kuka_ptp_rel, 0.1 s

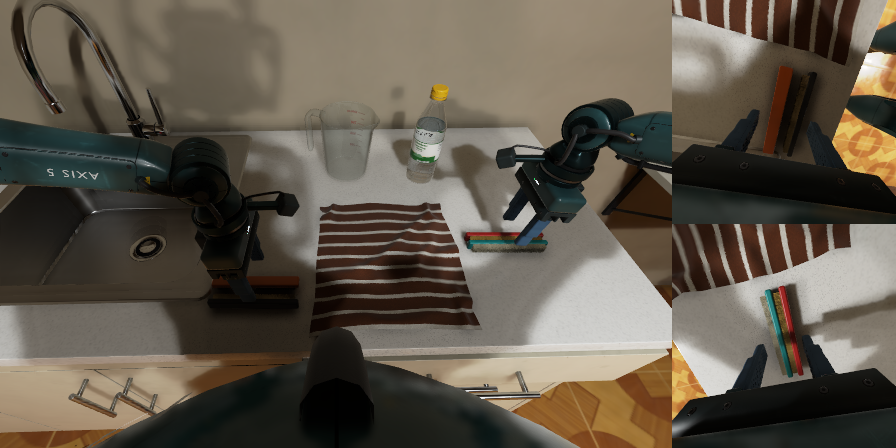R joints 91 57 -106 88 -84 72 -61, 496 -332 966, 1 9 -100, 100 0 1, 50. L joints 98 41 -115 116 -91 65 -17, 392 136 967, 0 -8 -100, -100 1 0, 67. Torso joints 477. Base. Head 0 48. Camera 108 0 1403, 67 0 -74, 0 -100 0

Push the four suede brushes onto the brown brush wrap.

R: PTP_REL {A1 -0.17, A2 -0.08, A3 -0.04, A4 -0.01, A5 -0.09, A6 -0.19, A7 0.07}
L: PTP_REL {A1 -0.24, A2 -0.04, A3 -0.11, A4 -0.09, A5 -0.26, A6 -0.18, A7 0.04}
